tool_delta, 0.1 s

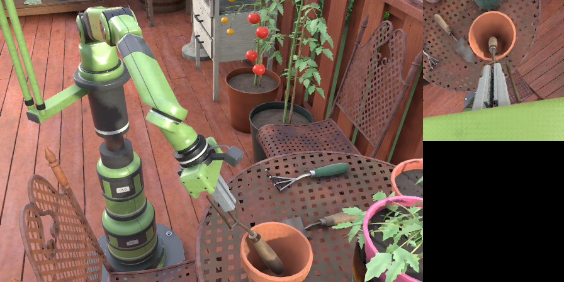R 40 583 550, 49 87 -10, -19 0 -98, 5. Camera 1506, 0 60 80, 100 0 0

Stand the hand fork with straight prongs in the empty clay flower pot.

R491500534500498500495
